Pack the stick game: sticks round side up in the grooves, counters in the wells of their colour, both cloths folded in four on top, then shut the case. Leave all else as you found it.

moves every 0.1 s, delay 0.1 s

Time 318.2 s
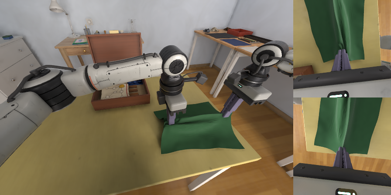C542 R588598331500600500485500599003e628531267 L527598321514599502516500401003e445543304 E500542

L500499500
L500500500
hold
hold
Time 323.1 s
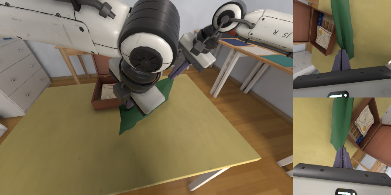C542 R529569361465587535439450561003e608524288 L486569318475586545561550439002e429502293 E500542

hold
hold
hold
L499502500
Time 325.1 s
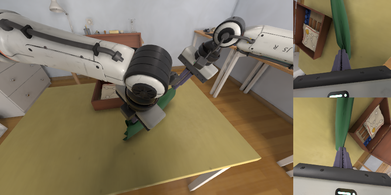C542 R534580356468589532436455562003e611527285 L490585314482591537566539436002e429510298 E500542

R510513490498500498500 L509511491498500498500
R510514490498500498500 L508512491498500498500e505503502
R510514491498500498500 L508512492498500498500
R510514491 L509511492497500497500
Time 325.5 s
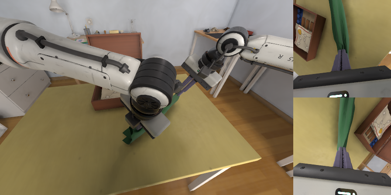C542 R539586351471591530435459564003e615529283 L494590310484593534567535435002e432513299 E500542

R510514491498500498500 L509511491497500497500
R510514490 L508511491498500498500
R510514490498500498500 L508512491498500498500
R510514490 L509512491497500497500
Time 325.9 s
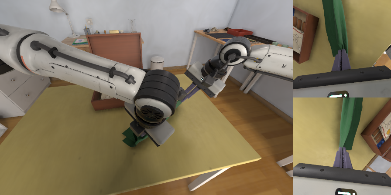C542 R543592347473592527434461564003e618532280 L498595307488594531568531433002e434516300 E500542

R509514491498500498500 L508511492497500497500
R509514491498500498500 L508511492498500498500
R509513492498500498500 L508511492498500498500
R508512493 L507510493497500498500
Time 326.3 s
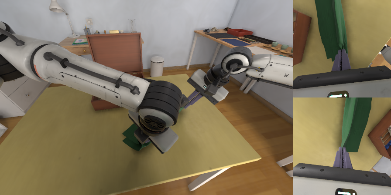C542 R547598343475594525433465566003e621534277 L502600303491596527569526432002e436519301 E500542

R506512494499500499500 L506509494497500498500
R505512494499500498500e503501497 L505509495498500497500
R505511495e501498498 L504509495498500497500
R504509496499500499500e502501498 L503508496498500498500
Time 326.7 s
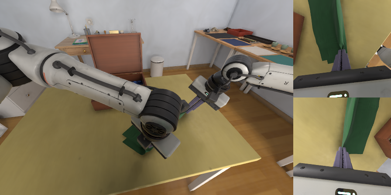C542 R550604340477595523432467566003e622535276 L504604301495597524570521432002e437522302 E500542

R504507497499500499500e501502499 L504506496498500498500
R503506498499500499500 L503504497
R501504499 L501504499
R501501500
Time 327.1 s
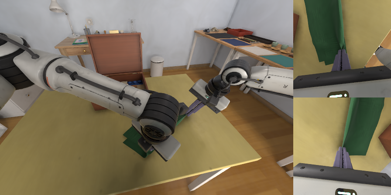C542 R551606339478595522432469567003e623536275 L506606299497597522570518431002e437525303 E500542

hold
hold
R500500500
R500500500500500500537 L500500499499500500537
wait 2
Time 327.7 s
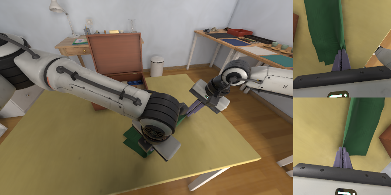C542 R551607339478595522432469567003e623536275 L506606299497598522570518431002e437525303 E500542

hold
hold
hold
hold
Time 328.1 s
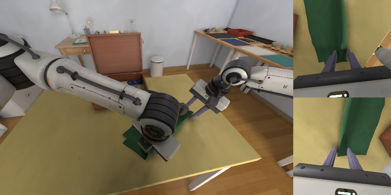C542 R552607339478595522432469567040e623536275 L506607299497598521570517431039e437525303 E500542

hold
R500497499 L500498500
R501494499 L500494499
R503489498 L500489498
R504485496 L500484496
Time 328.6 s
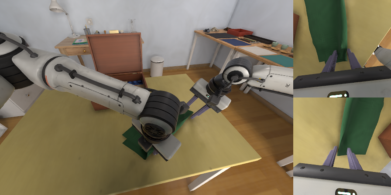C542 R552605339478595522432469567040e623535275 L506605299497598521570517431039e436524303 E500542

R504480494 L501479495500501500500
R504476493500502500532 L501476497500503500532
R501480491498507501500 L500479503499508500500
R497487490496512503500 L500487509498513500500e488496498
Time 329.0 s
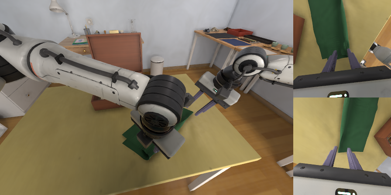C542 R554596336479595523434469568040e625533272 L506595297498598522568517428040e436520302 E500542

R494494491495515503500 L499494513498515499500e486500498
R493498491495516503500 L499498514498516499500
R492499492496515503500 L499499514498516499500
R493499492496515503500 L499499514498516499500
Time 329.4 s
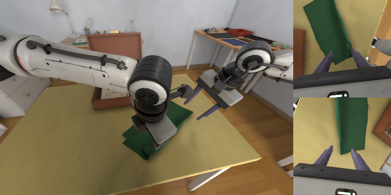C542 R551593332479596521453472583072e625531272 L505593303503598518550514414071e430520301 E500542

R493499491495515503500 L499500513498516499500
R493500491495516503500 L499500514498516499500
R493500491496516503500 L499499514498516499500
R492499491496515503500 L499499513498516500500
